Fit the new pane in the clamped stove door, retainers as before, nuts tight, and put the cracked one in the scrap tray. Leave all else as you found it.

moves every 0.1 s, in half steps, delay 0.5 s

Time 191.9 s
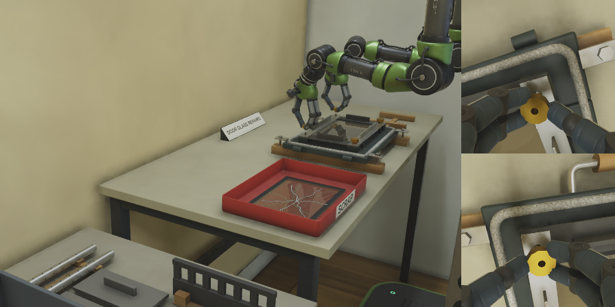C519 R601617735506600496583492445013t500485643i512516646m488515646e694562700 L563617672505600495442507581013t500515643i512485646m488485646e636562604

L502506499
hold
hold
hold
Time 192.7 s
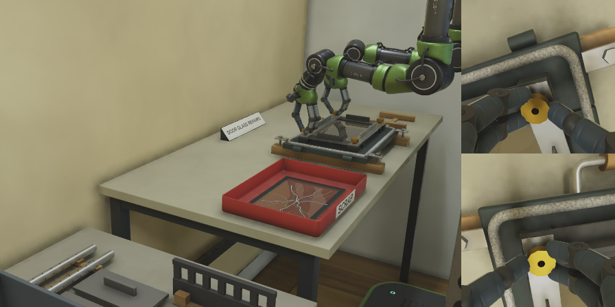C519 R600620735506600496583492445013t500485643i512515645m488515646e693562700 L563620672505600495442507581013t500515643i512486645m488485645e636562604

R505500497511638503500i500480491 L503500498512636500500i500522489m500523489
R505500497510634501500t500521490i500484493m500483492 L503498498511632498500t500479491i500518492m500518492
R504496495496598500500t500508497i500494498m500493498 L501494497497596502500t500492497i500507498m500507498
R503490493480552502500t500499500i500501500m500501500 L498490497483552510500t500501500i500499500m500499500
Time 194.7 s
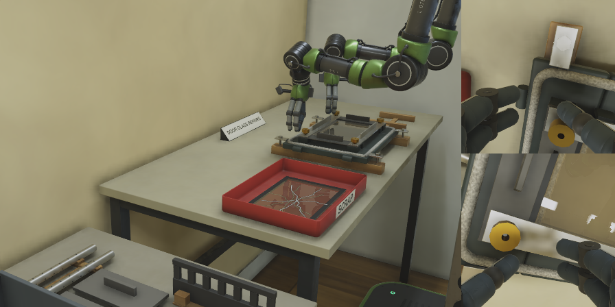C519 R594618732499597474493474404034t500474645i512525647m488525646e677561705 L555618671490597477542525587034t500526646i512476647m488475646e622561614

R454502462500484500500t500502500 L442502481499484498500t500498499
R420502488499484498500 L420502515499484498500
R425500527499484498500 L438500552500484500500t500501500
R450500556498484501500t500497501 L472500570500484500500
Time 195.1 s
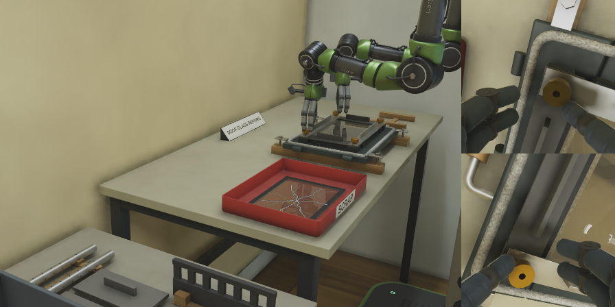C519 R608617729501597475503475403035t500472646i512525647m488525646e690562701 L567617664491597476532525591036t500528646i512476647m488475646e633562606

R503500555498484501500t500498500 L521500550500484500500t500503501
R550498528501486502500 L557496512501486502500t500501501
R582496504501484502500 L579496476501484502500
R589496488501484502500 L581496460501484502500
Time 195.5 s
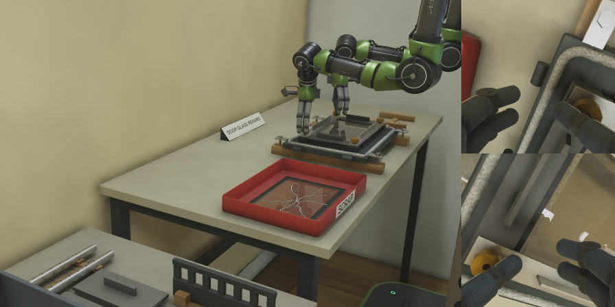C519 R600617724503597475511475404031t500477645i512525647m488525646e685562702 L558617662494597476524525594030t500522644i512475647m488475646e629562609

R562500467500484500500 L547500450500484500500
R518500449500486500500t500505499 L500500446500484500500t500495499
R464500452500484500500t500502500 L449500466500484500500t500498499
R427502469499484498500 L420502495499484498500
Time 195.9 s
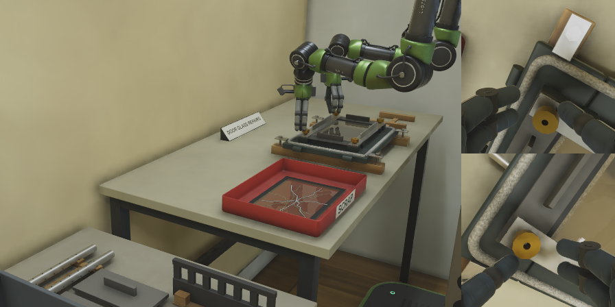C519 R599618733506597475520474406034t500473646i512525647m488525646e681561704 L561618670497597475515525596034t500527646i512475647m488475646e626561612

R423502507499484498500 L427502535499484498500t500501500
R440502543500484500500t500497501 L456500562500484500500t500504501
R487500552500484500500t500498500 L507500554498484501500
R537498538501484502500 L551496526499486503500
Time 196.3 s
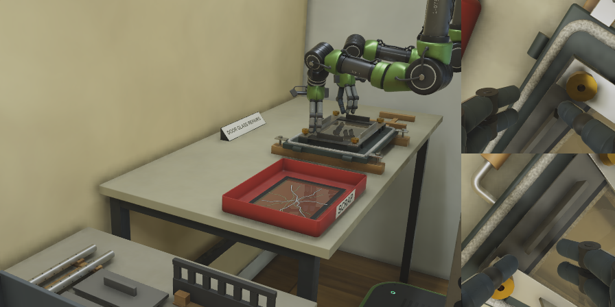C519 R608617726508597476531475408034t500474645i512525647m488525646e691562701 L566617661499597475504525597033t500525645i512475647m488475646e634562606

R576496522501484502500 L581496495501486502500
R590496509501486502500 L588496479501484502500
R570498484500486500500 L559498462500484500500
R531500455500484500500t500505499 L513500448500484500500t500496499
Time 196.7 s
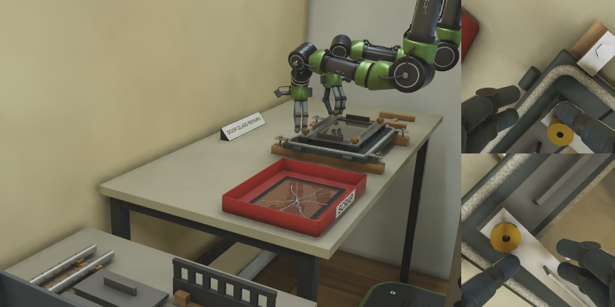C519 R596618729511597477538474411033t500474646i512525647m488525646e682561703 L556618668502597475496525597033t500526645i512475647m488475646e626561612

R476500445499484498500t500502500 L459500455499484498500t500498500
R436500452499484498500 L423502477499484498500t500499500
R421500489499484498500 L422502517500484500500
R429502526500484500500t500497501 L442502551500484500500t500504501
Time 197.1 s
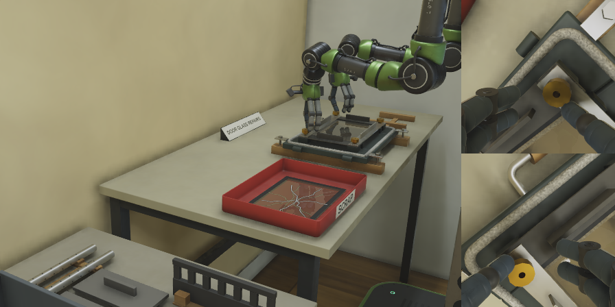C519 R608618733512597478546475415037t500471646i512525647m488525646e689562702 L569618668503597475487525596036t500529646i512475647m488475646e632562607

R475500548500484500500 L493500554500484500500
R528498546498484501500 L542498535500484500500t500501500
R569496537499484503500 L578496513501484502500
R585496528501484502500 L591496499501486502500
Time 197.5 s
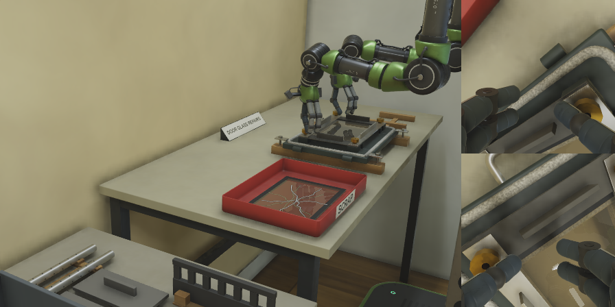C519 R605617725515597479554474420032t500476645i512525647m488525646e690562701 L563617661506597475478525594031t500523645i512475647m488475646e633562606

R572500499500486500500t500503499 L567498476500486500500
R541500463500486500500t500506499 L528500453500484500500t500496499
R490500441500484500500t500503499 L471500448500484500500t500498500
R449500440502484499500t500501500 L431502460500484500500t500499500
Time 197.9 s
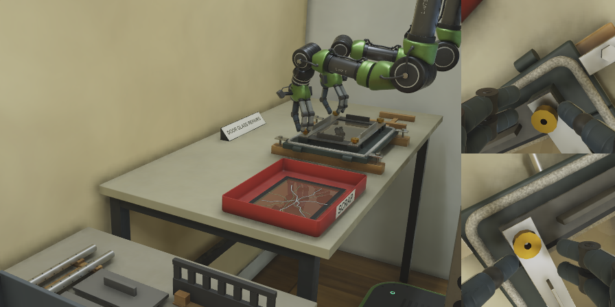C519 R600618732517596480562473426034t500473646i512525647m488525646e684562703 L562618669509597476469526591034t500527646i512475647m488475646e628562611

R429502471500484500500 L421502497500484500500
R426502510500484500500t500497501 L432502534500484500500t500504501
R462500542500484500500t500498500 L477500554499484498500
R504498553500484500500t500499500 L523498549498486501500
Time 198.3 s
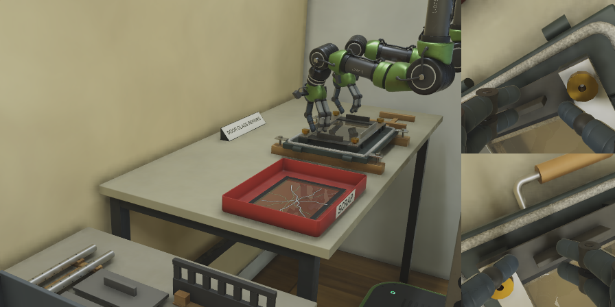C519 R611618731518597482569474432034t500474646i512525647m488525646e693562700 L572618665510597477460525588034t500526645i512475647m488475646e635562604

R527498540 L539496530498490501500
L531496512501494502500
R511496503 L513496502
Lt500499500
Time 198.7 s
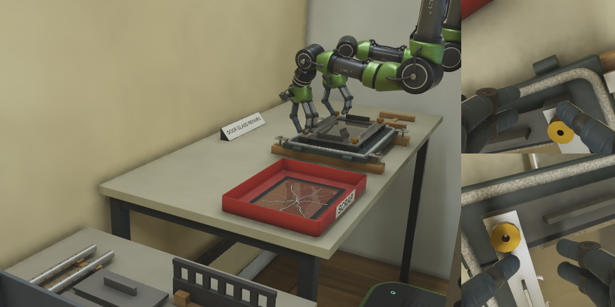C519 R600618728520597484575474439033t500474646i512525647m488525646e687562702 L559618665513597479452525584033t500526645i512475647m488475646e630562609

Rt500503499
Rt500504499
Rt500504499 Lt500498499
R518500506t500504500 L518498499
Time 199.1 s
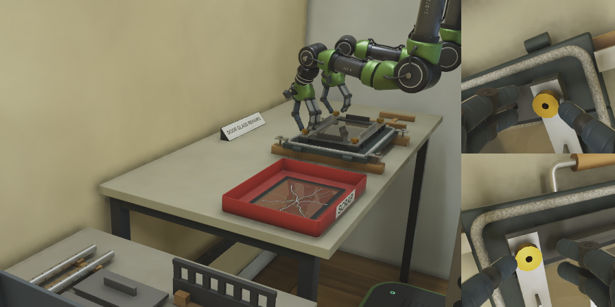C519 R602618734521597485579475444036t500472646i512525647m488525646e686562703 L564618671514597479447525581035t500527646i512475647m488475646e629562610

R545500517 L549498500
R562500514 L564500489
R560500483t500505499 L551500464t500497500
R530498449t500505499 L511500444
